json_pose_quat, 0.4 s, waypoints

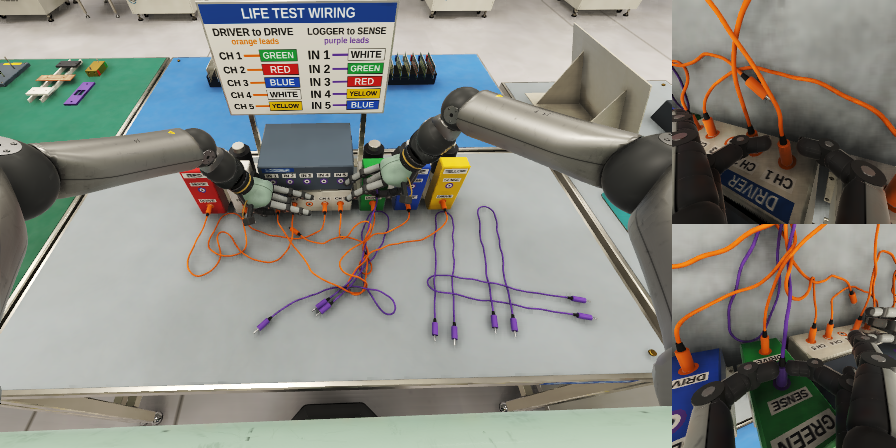R 665 -123 100, 14 43 -89, -12 90 42, 5, tips 0 -14 129, 23 78 145, 0 9 131, -23 78 145. L 669 137 31, 13 -44 -89, 16 89 -42, 25, tips 0 22 129, 23 -100 131, 0 -21 130, -23 -103 129. Base. Head -2 53. Camera 131 -3 694, 60 -2 -80, -3 -100 0
{"right": {"position": [0.665, -0.123, 0.100], "rotation": [0.081, -0.045, 0.972, 0.218], "gripper": 0.005, "thumb": [0.000, -0.014, 0.129], "index": [0.023, 0.078, 0.145], "middle": [0.000, 0.009, 0.131], "ring": [-0.023, 0.078, 0.145]}, "left": {"position": [0.669, 0.137, 0.031], "rotation": [0.081, 0.066, 0.970, -0.220], "gripper": 0.025, "thumb": [0.000, 0.022, 0.129], "index": [0.023, -0.100, 0.131], "middle": [0.000, -0.021, 0.130], "ring": [-0.023, -0.103, 0.129]}, "base": [0.000, 0.000, 0.000], "head": [-0.033, 0.927]}

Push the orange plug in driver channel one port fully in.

{"right": {"position": [0.665, -0.123, 0.101], "rotation": [0.082, -0.046, 0.972, 0.217], "gripper": 0.000, "thumb": [0.000, 0.003, 0.118], "middle": [0.000, -0.016, 0.112], "ring": [-0.023, 0.077, 0.145]}, "left": {"position": [0.668, 0.138, 0.030], "gripper": 0.015, "thumb": [0.000, 0.016, 0.129], "index": [0.023, -0.103, 0.129], "middle": [0.000, -0.016, 0.130], "ring": [-0.023, -0.102, 0.130]}}
